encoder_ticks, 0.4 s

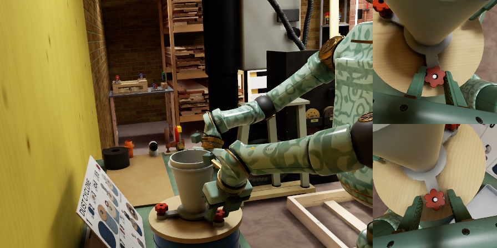R joints 43 38 -52 94 82 -74 7, 515 -150 987, 31 44 -85, 81 -59 -1, 46. L joints 76 23 -98 78 104 -50 -13, 516 11 986, 12 -51 -85, -97 -23 -1, 32. Torso joints 463. Base. Camera 708 828 1436, -15 -96 -24, -98 16 -6
2539,2478,1459,3118,2979,1201,2130,46,2910,2307,933,2936,3236,1475,1899,32,463,0,0,2048

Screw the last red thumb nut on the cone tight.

2538,2478,1459,3122,2973,1200,2143,27,2913,2308,931,2940,3233,1474,1904,26,463,0,0,2048
